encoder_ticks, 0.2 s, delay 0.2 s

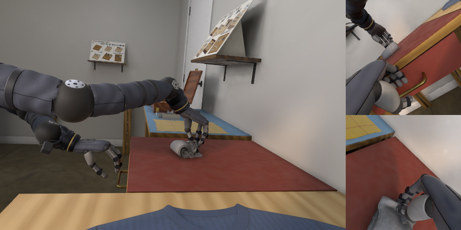R joints 75 35 -61 52 -137 64 -141, 765 -387 841, 7 -3 -100, 92 -39 8, 0, tips 15 38 125, 22 52 126, 6 54 125, -13 48 122, -27 49 109. L joints 57 -13 -93 79 -7 -64 80, 493 -286 750, 43 -25 -87, -74 44 -50, 26, tips 15 -26 124, 21 -67 125, 4 -68 125, -12 -68 122, -27 -70 109. Torso joints 557. Base. Camera 187 -923 1067, 64 75 -17, 76 -64 8
2901,2445,1353,2634,485,2777,449,0,15,38,125,22,52,126,6,54,125,-13,48,122,-27,49,109,2700,1904,993,2946,1966,1321,2955,26,15,-26,124,21,-67,125,4,-68,125,-12,-68,122,-27,-70,109,557,0,0,2048

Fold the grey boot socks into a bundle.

2891,2437,1348,2615,478,2751,452,0,20,79,102,18,28,114,5,43,119,-13,47,122,-27,49,109,2700,1904,993,2945,1967,1322,2955,26,15,-27,124,21,-67,125,4,-68,125,-12,-69,122,-27,-70,109,557,0,0,2048
